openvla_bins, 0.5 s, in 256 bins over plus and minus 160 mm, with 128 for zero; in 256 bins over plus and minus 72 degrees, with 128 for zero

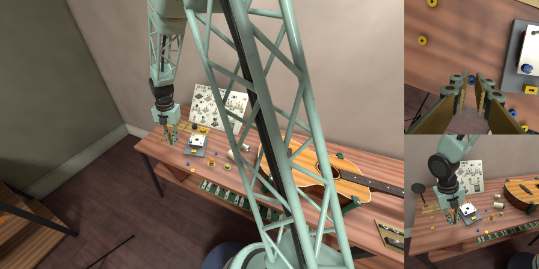R -181 41 815, -1 74 67, 98 14 -14, 15. Base. Head -5 42. Camera 653, 0 -74 -67

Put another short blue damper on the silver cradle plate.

195 76 142 128 128 128 0 128 128 128 128 128
